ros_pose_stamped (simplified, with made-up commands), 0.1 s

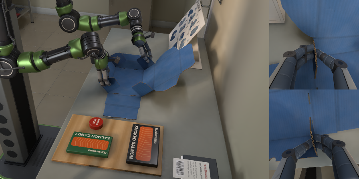R 437 -90 64, 21 -1 -98, -1 -100 1, 0, tips 0 -6 144, 12 7 146, -12 9 147. L 605 152 68, 48 -21 -85, -16 -98 15, 0, tips 0 8 144, 12 -7 147, -12 -6 145. Base. Camera 642 -1070 757, -6 81 -59, 99 13 7
right_pose: {position: {x: 0.4365, y: -0.0904, z: 0.0641}, orientation: {x: 0.994, y: -0.003, z: 0.106, w: 0.004}}
right_gripper: {position: 0.0000}
right_thumb: {thumb_x: 0.0000, thumb_y: -0.0060, thumb_z: 0.1439}
right_index: {index_x: 0.0115, index_y: 0.0066, index_z: 0.1459}
right_middle: {middle_x: -0.0115, middle_y: 0.0087, middle_z: 0.1468}
left_pose: {position: {x: 0.6050, y: 0.1524, z: 0.0678}, orientation: {x: 0.960, y: -0.060, z: 0.257, w: 0.094}}
left_gripper: {position: 0.0000}
left_thumb: {thumb_x: 0.0000, thumb_y: 0.0076, thumb_z: 0.1439}
left_index: {index_x: 0.0115, index_y: -0.0072, index_z: 0.1468}
left_middle: {middle_x: -0.0115, middle_y: -0.0056, middle_z: 0.1455}
base: {forward: 0.0000, left: 0.0000, turn_left: 0.000}

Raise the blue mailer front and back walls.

right_pose: {position: {x: 0.4506, y: -0.0885, z: 0.0647}, orientation: {x: 1.000, y: 0.001, z: 0.010, w: 0.000}}
right_thumb: {thumb_x: 0.0000, thumb_y: 0.0193, thumb_z: 0.1275}
right_index: {index_x: 0.0115, index_y: -0.0146, index_z: 0.1355}
right_middle: {middle_x: -0.0115, middle_y: -0.0163, middle_z: 0.1329}
left_pose: {position: {x: 0.5931, y: 0.1520, z: 0.0683}, orientation: {x: 0.931, y: -0.081, z: 0.338, w: 0.108}}
left_thumb: {thumb_x: 0.0000, thumb_y: -0.0185, thumb_z: 0.1273}
left_index: {index_x: 0.0115, index_y: 0.0179, index_z: 0.1329}
left_middle: {middle_x: -0.0115, middle_y: 0.0152, middle_z: 0.1346}
base: {forward: 0.0000, left: 0.0001, turn_left: 0.000}
